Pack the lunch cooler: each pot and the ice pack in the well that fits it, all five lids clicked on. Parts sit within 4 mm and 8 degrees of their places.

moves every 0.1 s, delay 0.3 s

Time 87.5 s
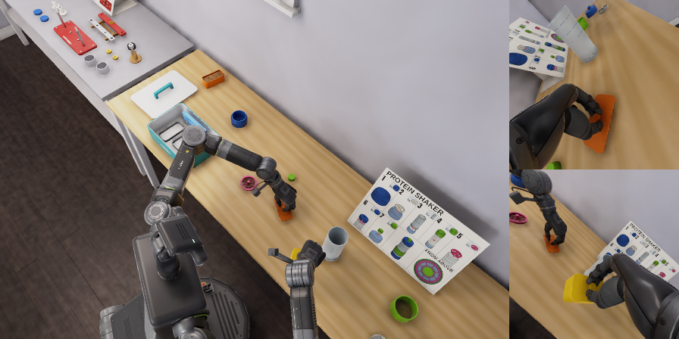C557 R546806358499599512555491583009t514532624i524554625m506558626r490543556l478542551e535780255 L534851428500600500417500556012t515470624i524445626m506441625r490460566l479461559e443788469

L500486500500499500500t500493498i499504498m500504498r500500497l501499497
L500478502500497500500i499504499r500500497
L504472509500492500500r500500497l500500498e498487499
L509469518500485500500t500492498r500500497l500500498e496484499
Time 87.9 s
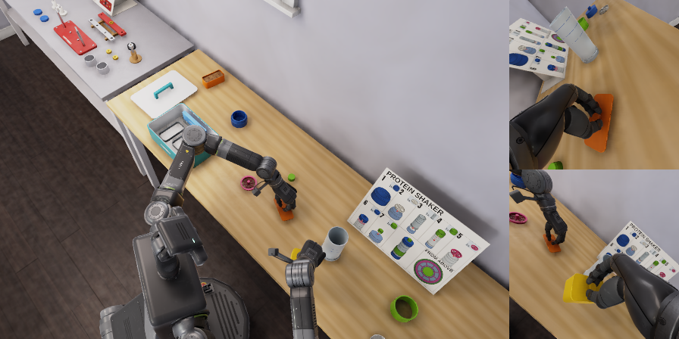C557 R546806358499599512555491583009t514532624i524554625m506558626r490543556l478542551e535780255 L534849428500600500417500555010t515468624i524444625m506442625r490460562l479461556e443787469

L513471526500478500500e499484498
L516477530500474500500e501486497
L518483533501471500500r499499498l500499499e504486496
L518488535501470500500e508488495
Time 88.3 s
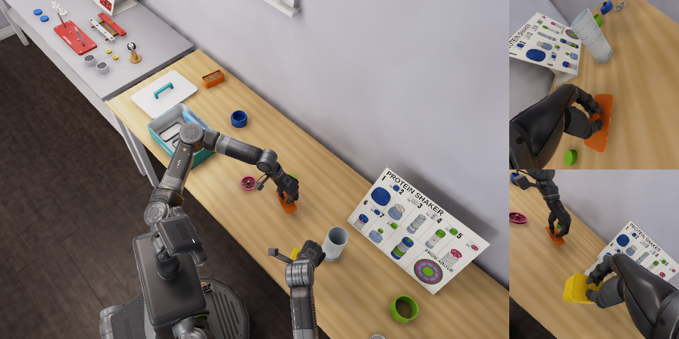C557 R545806358499599512555491583009t514532624i524554625m506558626r490543556l478542551e535780255 L537839433500600500409500542010t515468624i524444626m506442625r491460559l479460553e442783468

L518491536501470499500t501490497i499504498m500505498l500499499
L518494535501470499500t501489497i499505498m500506498r500499499l500499499
L518494535501469499500
L518495534501470500500r500499499l500499499
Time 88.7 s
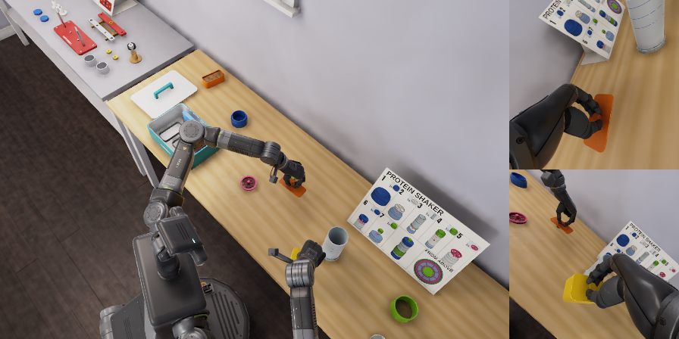C557 R546806358499599512555491583009t514532624i524554625m506558626r490543556l478542551e535780255 L545833449500600500400500497010t515468624i524445625m506442625r490459557l478459552e444777466

L516496531501473500500r500499499e523493489
L514497526501477500500e521494489
L510497519501482500500e517497491
R499499499 L506498512501488500500e514498493
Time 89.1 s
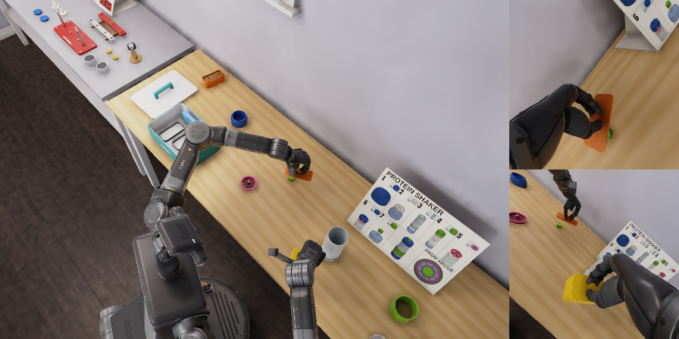C557 R545806358499599512555491583009t514532624i524554625m506558626r490543556l478542551e535780255 L552831462500600500408500461009t515468624i524445625m506442625r490458557l478458551e449775464

L503498506501494500500t500492498i499503499m500505498r500499500
L501498502
L499500500
hold
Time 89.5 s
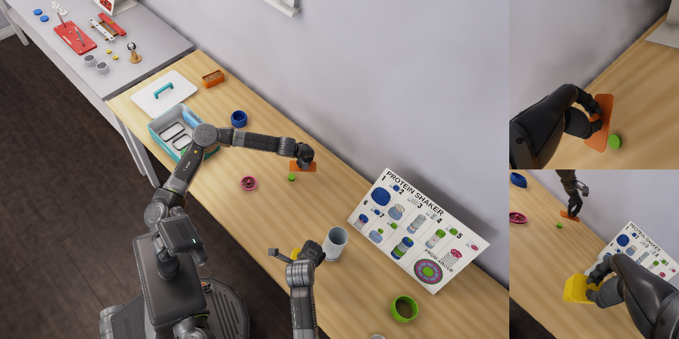C557 R546806358499599512555491583009t514532624i524554625m506558626r490543556l478542551e535780255 L556831470500600501419501441010t515468624i524445625m506442625r490458556l478458551e456774460

hold
hold
hold
L498498499
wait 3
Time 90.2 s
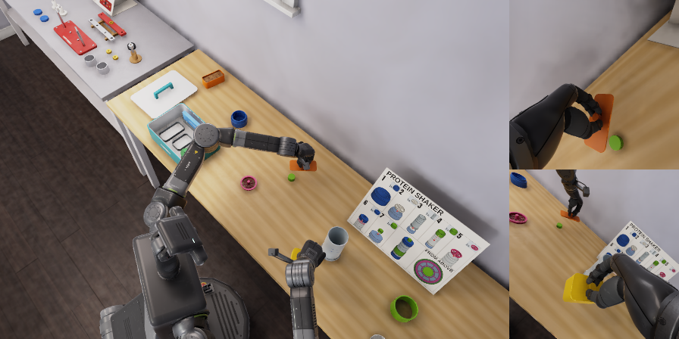C557 R546806358499599512555491583009t514532624i524554625m506558626r490543556l478542551e535780255 L556831470500600501419501441010t515468624i524444625m507442625r490457556l478458551e457773460

B500502501
B500507503
B501515507
Rt502512496i499496498 L498499502 B502524512
B502533516
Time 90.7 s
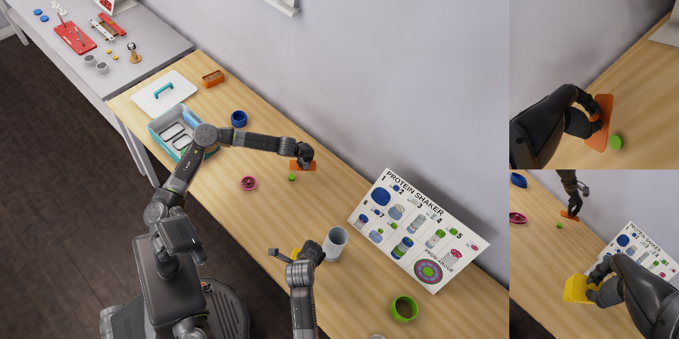C557 R546806358499599512555491583009t514532624i524554625m506558626r490543556l478542551e535780255 L555831470500600502419501441010t515468624i524444625m507442625r490457556l478458551e457773460

B502541519
B502547522
B502552526
B502558528
